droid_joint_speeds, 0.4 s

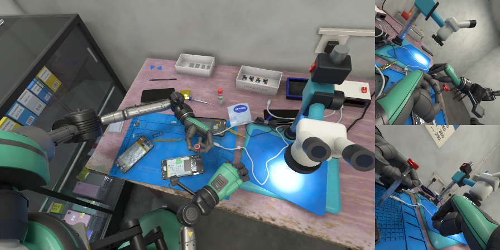R joints 28 13 -63 97 -42 -53 67, 514 85 49, 61 10 -79, 76 24 61, 0, tips 14 39 124, 21 48 125, 4 50 125, -12 51 122, -28 53 109. L joints 28 43 -31 69 133 -81 -19, 432 181 83, -58 -80 -16, -81 59 2, 0, tips 18 -37 106, 19 -53 107, 6 -46 62, -10 -43 56, -22 -42 51. Torso joints 245. Camera 362 -77 694, 13 52 -84, 88 -45 -15

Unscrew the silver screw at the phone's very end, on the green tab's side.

[0.00, 0.00, 0.00, 0.00, 0.00, 0.00, 0.00, 1.00, 0.000, 0.000, 0.000, 0.000, 0.000, 0.000, 0.000, 0.000, 0.000, 0.000, 0.000, 0.000, 0.000, 0.000, 0.000, -0.54, 0.17, 0.30, 0.52, 0.15, 0.67, 0.05, 0.99, 0.000, 0.000, 0.000, 0.000, 0.000, 0.000, 0.000, 0.000, 0.000, 0.000, 0.000, 0.000, 0.000, 0.000, 0.000, 0.000]
